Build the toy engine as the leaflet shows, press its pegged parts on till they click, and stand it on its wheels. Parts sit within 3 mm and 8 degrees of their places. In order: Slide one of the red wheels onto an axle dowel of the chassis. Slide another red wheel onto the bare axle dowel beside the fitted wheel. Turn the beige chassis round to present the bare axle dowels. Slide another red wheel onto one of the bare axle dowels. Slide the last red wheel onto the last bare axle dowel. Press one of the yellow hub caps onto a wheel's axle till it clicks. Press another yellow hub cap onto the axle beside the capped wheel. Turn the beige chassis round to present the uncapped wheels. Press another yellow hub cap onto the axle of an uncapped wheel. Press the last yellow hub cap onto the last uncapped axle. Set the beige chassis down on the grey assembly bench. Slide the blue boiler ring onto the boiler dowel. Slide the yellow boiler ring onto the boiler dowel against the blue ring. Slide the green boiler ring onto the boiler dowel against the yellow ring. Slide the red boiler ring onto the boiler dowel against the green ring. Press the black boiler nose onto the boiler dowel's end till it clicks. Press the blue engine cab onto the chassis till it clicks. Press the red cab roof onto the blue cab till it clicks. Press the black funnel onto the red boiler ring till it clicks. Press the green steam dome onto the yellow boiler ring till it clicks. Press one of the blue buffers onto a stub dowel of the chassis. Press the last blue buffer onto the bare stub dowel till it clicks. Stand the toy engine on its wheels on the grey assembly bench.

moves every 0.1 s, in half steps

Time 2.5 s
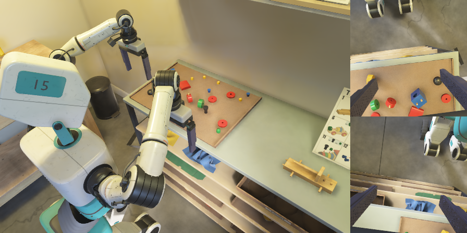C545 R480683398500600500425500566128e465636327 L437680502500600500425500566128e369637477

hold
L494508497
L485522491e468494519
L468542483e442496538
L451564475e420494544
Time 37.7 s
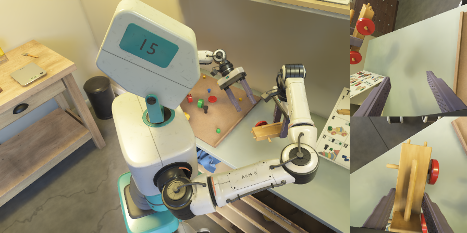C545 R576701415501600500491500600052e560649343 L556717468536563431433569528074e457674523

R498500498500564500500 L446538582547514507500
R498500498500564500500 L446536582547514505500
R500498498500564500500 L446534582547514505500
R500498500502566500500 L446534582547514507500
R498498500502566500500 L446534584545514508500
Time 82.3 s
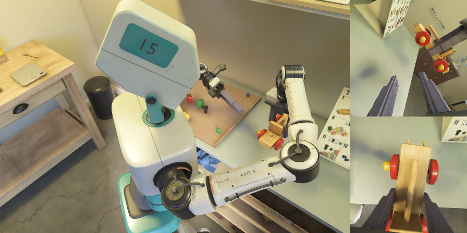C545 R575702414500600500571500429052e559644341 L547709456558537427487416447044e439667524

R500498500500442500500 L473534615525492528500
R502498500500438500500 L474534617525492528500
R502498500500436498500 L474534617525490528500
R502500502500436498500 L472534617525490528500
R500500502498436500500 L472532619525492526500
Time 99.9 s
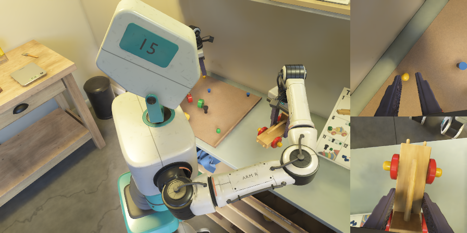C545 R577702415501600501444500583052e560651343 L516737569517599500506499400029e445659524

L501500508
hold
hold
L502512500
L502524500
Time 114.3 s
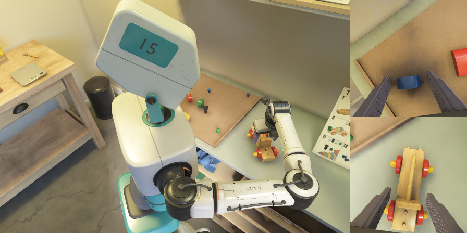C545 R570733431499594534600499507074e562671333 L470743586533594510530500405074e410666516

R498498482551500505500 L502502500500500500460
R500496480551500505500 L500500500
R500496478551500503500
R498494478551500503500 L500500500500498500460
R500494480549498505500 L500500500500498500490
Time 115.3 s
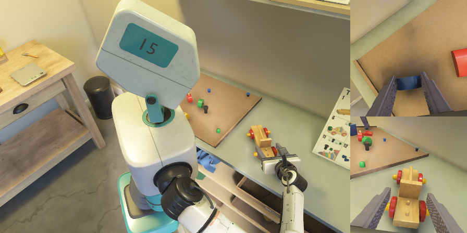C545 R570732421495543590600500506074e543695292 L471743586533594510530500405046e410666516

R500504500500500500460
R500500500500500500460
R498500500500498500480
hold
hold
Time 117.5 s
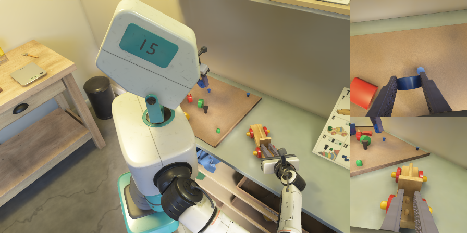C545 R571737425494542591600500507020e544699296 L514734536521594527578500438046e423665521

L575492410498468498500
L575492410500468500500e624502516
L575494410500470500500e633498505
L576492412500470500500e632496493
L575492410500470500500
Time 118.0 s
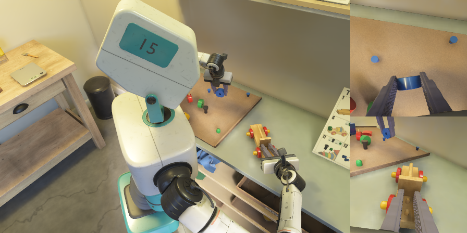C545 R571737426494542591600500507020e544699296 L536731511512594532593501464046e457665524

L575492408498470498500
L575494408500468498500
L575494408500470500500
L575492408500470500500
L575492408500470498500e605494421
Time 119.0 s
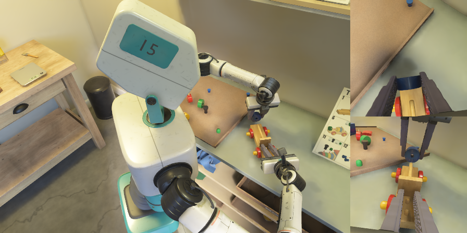C545 R571737425494542590600500507020e544699296 L568734465497594534600500508046e511668490

L503518470
L501508486
hold
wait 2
L500502500
L500504498
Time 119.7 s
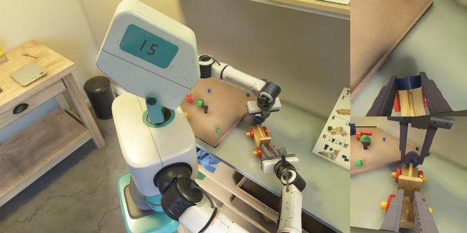C545 R571737425494542591600500507020e544699296 L568735462498594534600500507046e513669487

L499504494
L499504494
L499504492
L499502492
L499500492
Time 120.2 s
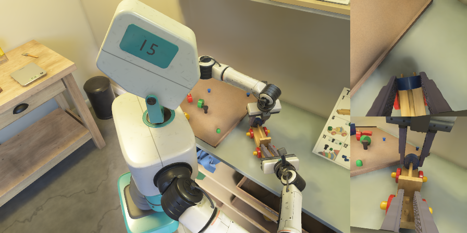C545 R571737425494542591600500507020e544699296 L568736460498594534600500507046e513670486

L501500490
L501500490
L501500490
hold
L500500498
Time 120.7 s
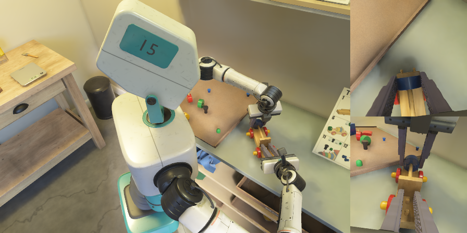C545 R571737425494542591600500507020e544699296 L569736457498594534600500507046e514670484

hold
hold
L501500488
L501500474
L502500458
L503500447500502500500
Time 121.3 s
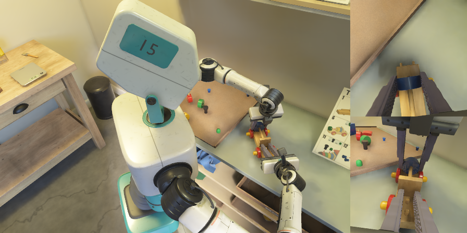C545 R571737425494542591600500507020e544699296 L569736452498594534600500507046e516670481

L502500443e518484460
L503500445e518476458
L505500447e517490454
L503500451
L501502468
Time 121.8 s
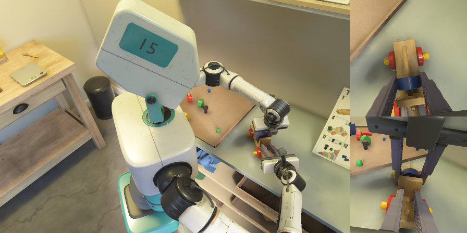C545 R571737425494542591600500507020e544699296 L570736437498594534600500507046e521667469

L500500484500500500510
L501500492
hold
hold
hold
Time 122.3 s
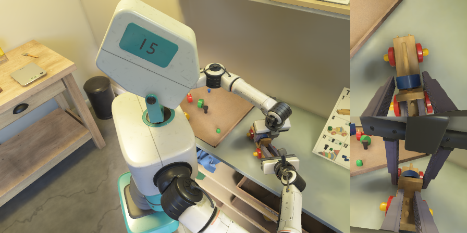C545 R571737425494542591600500507020e544699296 L570736435498594534600500507056e521668467

hold
hold
hold
hold
L500492498
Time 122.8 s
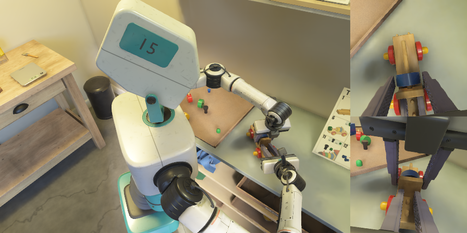C545 R571737426494542591600500507020e544699296 L570736435498594534600500507056e521668467

L499482494
L501468488e505476489
L502454482500500500518e504454481
L502436476e502432476
L499424474e497420472
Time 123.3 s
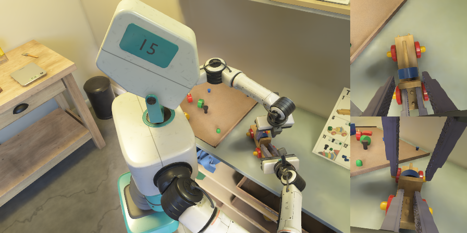C545 R571737426494542591600500507020e544699296 L570725431498594534600500507056e522658463

L486424483496498498500e490428497
L470440497490496497500e479438534
L444472526481490494500e465460590
L421502550475486492500
L410518563471486493500
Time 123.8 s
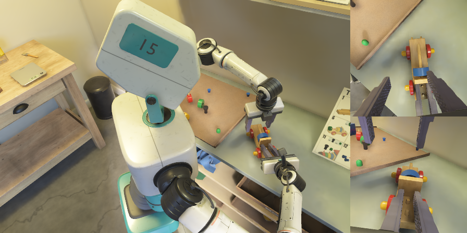C545 R571737425494542591600500507020e544699296 L558714434501598522599496513074e514644480

L406522568469486491500
L404524568469484491500
L404522568469484493500
L404522568469486493500
L406522568469486491500
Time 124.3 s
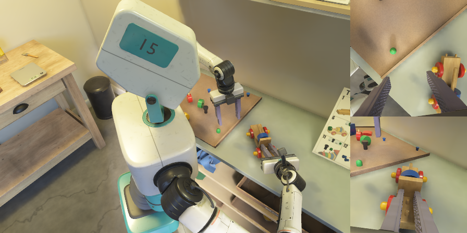C545 R571737425494542591600500507020e544699296 L532719452510599493596492528074e480653516

L408522566471486491500
L412520563473486493500
L416518563473486495500
L416516563473486493500
L414516565473486493500
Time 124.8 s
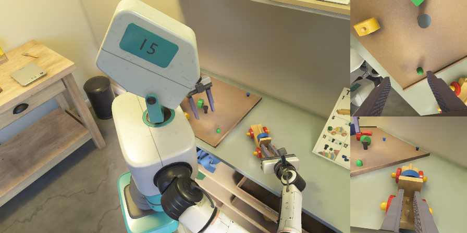C545 R571737425494542591600500507020e544699296 L508724469522592469590493543074e425665522

L410518567471486493500
L411518569471486491500e356514410
L412516567473486491500e386518411
L427512554477488492500
L449510537485492495500
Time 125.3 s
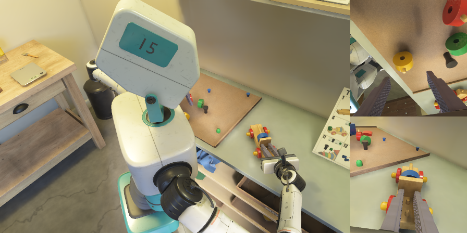C545 R570736425494542591600500507020e544699296 L484729487536579449583499556074e389668499

L472506523492496499500
hold
hold
hold
L500500500
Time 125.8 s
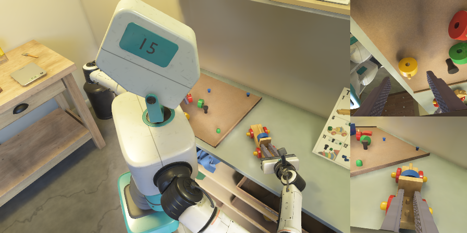C545 R571737425494542591600500507020e544699296 L480729489537576447582500557074e387669497

L500502500
L502510496
L505522491
L511536487
L513546485502500500500e513504513
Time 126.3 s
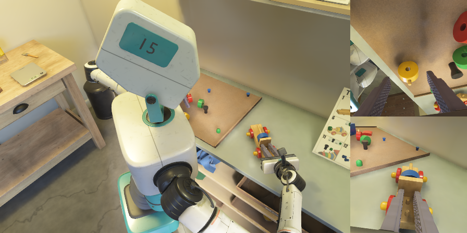C545 R571737425494542591600500507020e544699296 L482736487537577447582500557074e388668498

L512544483e511506511
L511536487
L505524491
L502512496
hold
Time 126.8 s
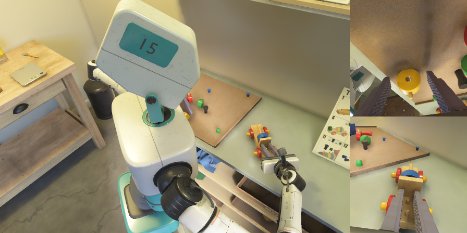C545 R571737425494542591600500507020e544699296 L484743484537577448582500557074e390669500

hold
L500500500500498500460
L500502500500498500460
L500502500500500500460
L500500500500500500460
L500500500500500500460
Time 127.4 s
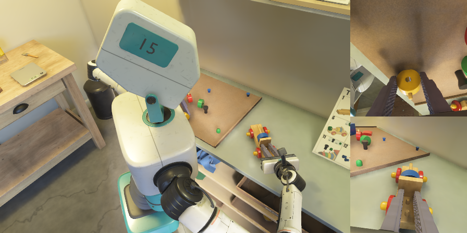C545 R571737425494542591600500507020e544699296 L484743484537577448581500558046e390669500

L500500500500500500490
L500500502500500500490
L500500502500500500490
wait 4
L502492498
L506482497500502500500
L519476494500504500500
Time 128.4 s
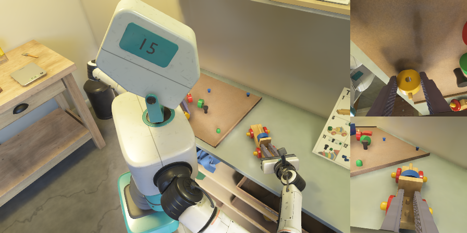C545 R571737425494542591600500507020e544699296 L485741484537577448582500558046e390668500

L541474490500508500500
L571478483500514500500e570504559
L592486479500516500500e600504572
L602490478500518500500
L606492475500520498500
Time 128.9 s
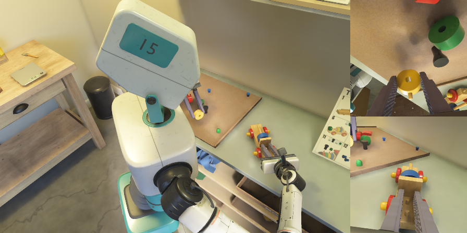C545 R571737426494542590600500507020e544699296 L505736480529577443589501546046e412668517

L608492475500520498500
L608492473500518500500
L608492473500518498500
L606494475500520498500e637482500
L606494475500520498500e638484488
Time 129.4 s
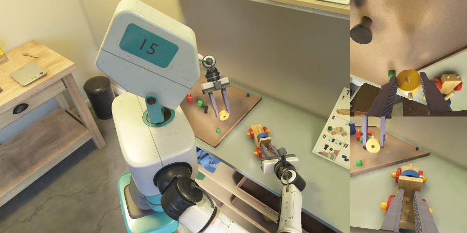C545 R571737425494542590600500507020e544699296 L535734473517577438596501527046e451663524

L608492477500518498500e630498477
L606494475500518498500e627506463
L602496474502518498500
L585500469502516498500
L565506465500510500500
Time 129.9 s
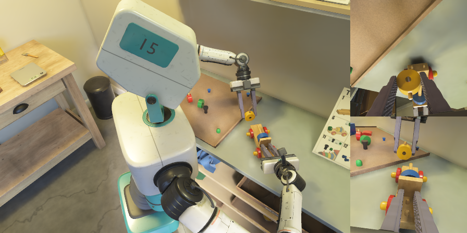C545 R571737425494542591600500507020e544699296 L563732466506576436600500509046e486664514

L537512470500504500500
L514512478
L503508490500500498500
hold
hold
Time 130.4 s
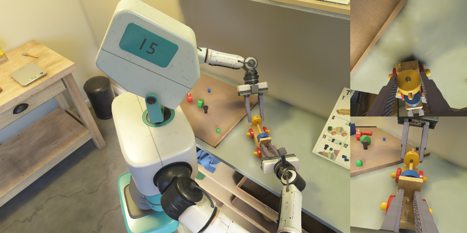C545 R571737425494542591600500507020e544699296 L568735461505576436600500507046e492666509

hold
hold
L500502498502500500500
L499506494
L501506492
L501506490
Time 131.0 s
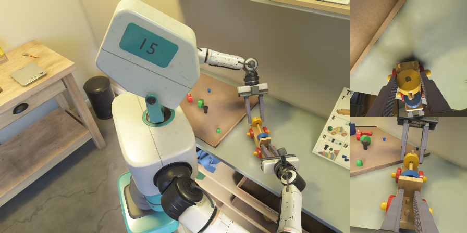C545 R571737425494542591600500507020e544699296 L568736459505577436600500507046e492666509

L501504490
L499502488
L499502488500500502500
L501502490
L501502490
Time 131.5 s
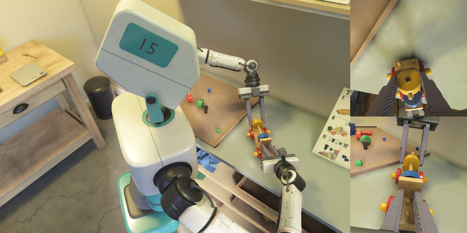C545 R571737425494542591600500507020e544699296 L569736457504577436600500507046e493666509

L499502492
L500502496
hold
hold
L501502486
L503502470
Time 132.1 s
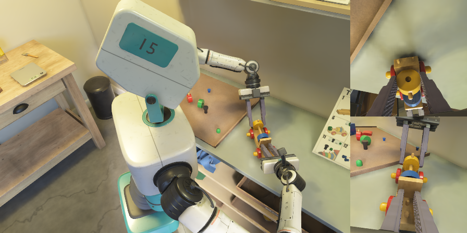C545 R571737425494542591600500507020e544699296 L569736454505577436600500507046e494666509

L503504453
L503504445
L502504443
L503506445
L502504464
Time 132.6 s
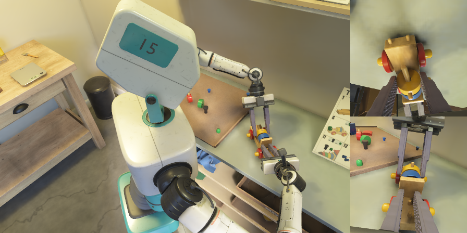C545 R571737425494542590600500507020e544699296 L570736440504577436600500507046e497665505

L500504482500500500510
hold
L500504498
hold
L500500500
hold
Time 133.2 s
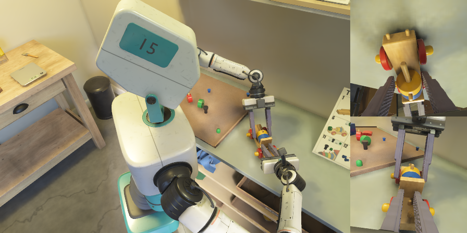C545 R571737426494542591600500507020e544699296 L570736438505577436600500507056e498665505

hold
L501494506
L499486512
L498474520
L497468528500500500518
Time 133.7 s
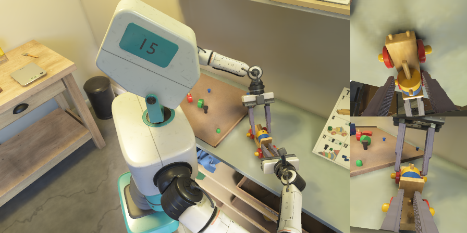C545 R571737425494542591600500507020e544699296 L569732442505577436600500507056e497664506

L484468540502494500500
L467476552504484502500
L444488566507474505500
L427500578511466509500e399470554
L418502583511462509500e384472550
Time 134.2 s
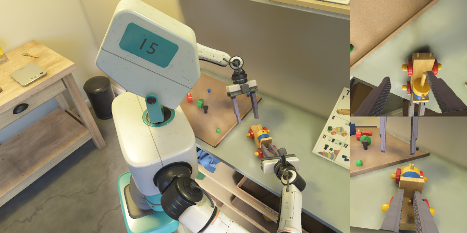C545 R571737425494542591600500507020e544699296 L555729459515581444595503530074e478657517

L414504585511462509500
L412504585511462509500
L414504585511460509500
L412506587513460511500
L412506587513460511500
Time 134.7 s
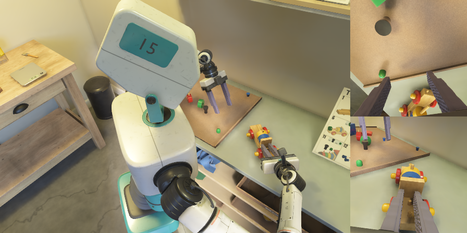C545 R571737425494542591600500507020e544699296 L531729483528588462576504565074e443658524

L413506589513460509500
L411504589511462511500
L412504587511462511500
L418504583511464509500e418548464
L436504563509472509500e441542470
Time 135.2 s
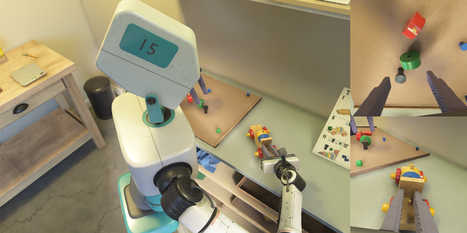C545 R571737425494542591600500507020e544699296 L507730505532593481547501588074e413672517

L458502540507482507500e468522481
L480502522
hold
hold
hold
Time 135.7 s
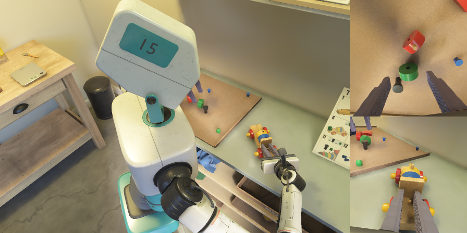C545 R571737425494542591600500507020e544699296 L504731509531594485543500590074e408675514

hold
hold
hold
L500500502
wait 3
L502508498
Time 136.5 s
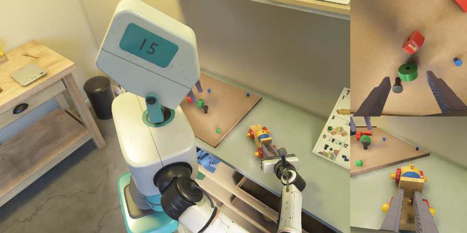C545 R571737425494542591600500507020e544699296 L504731509531594485543500590074e408675514

L504518498
L508532495502498500500
L510542495
L508542495
L508536497
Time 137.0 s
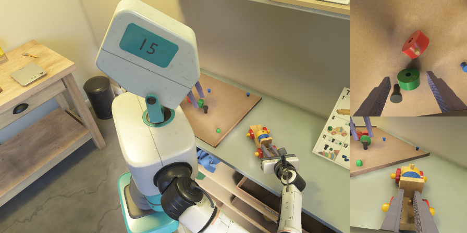C545 R571737425494542591600500507020e544699296 L506741508531594486542500591074e410673515

L506522497
L502510500
L500504500
hold
hold
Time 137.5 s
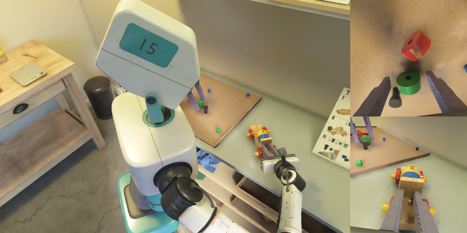C545 R571737425494542591600500507020e544699296 L506743508531594486542500591074e411672516

L500498500500500498460
L500500500500500500460
L500500500500500500460
hold
L500500500500500500460
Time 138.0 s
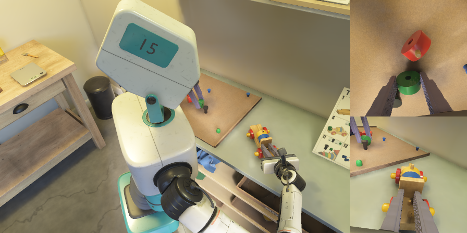C545 R571737425494542591600500507020e544699296 L506743508531594486542499591047e410673515

L500500500500500500460
L500500500500500500490
L500500500500500500490
L500500500500500500490
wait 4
L500492500
L500480500
L504460498e502508500
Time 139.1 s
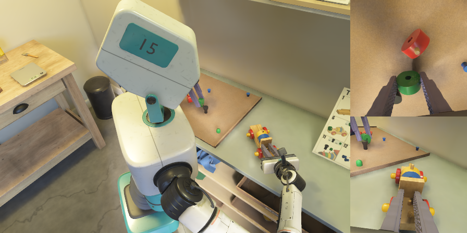C545 R571737425494542591600500507020e544699296 L506740507531594486542499591046e410673515

L509444493500504500500
L528438481500514500500
L549440467500524500500
L568448453500532500500
L581458444498540500500
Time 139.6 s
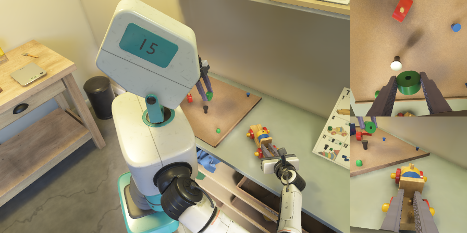C545 R571737425494542591600500507020e544699296 L519724499527594480560500580046e423666521

L586472439498544500500
L588484437500544500500
L590494437500544498500e624446495
L592502438500544498500
L590512441500544498500
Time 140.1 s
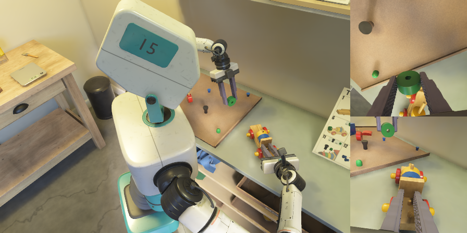C545 R571737425494542590600500507020e544699296 L544721482515594470588501547046e458651522

L588522439500544498500
L585532441500542498500
L581540444500540498500
L567544445500532498500
L551542449500524498500
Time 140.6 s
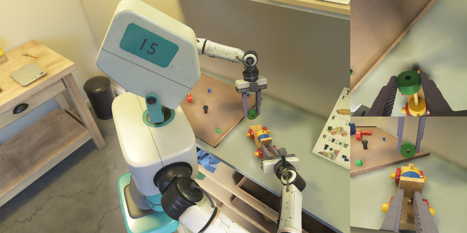C545 R571737425494542590600500507020e544699296 L565731465503594466599501512046e490653510

L530530463500514498500
L512520477
L501510490
hold
hold
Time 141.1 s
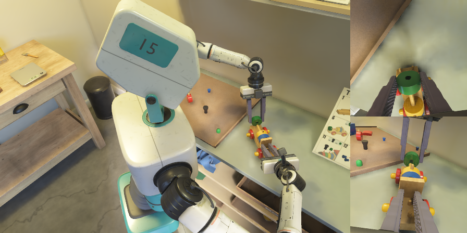C545 R571737425494542591600500507020e544699296 L568735461502594466600500508046e496656506

hold
L500500500
L500500496
L499502494500496498500
L497504492500494498500
L497504494500494500500
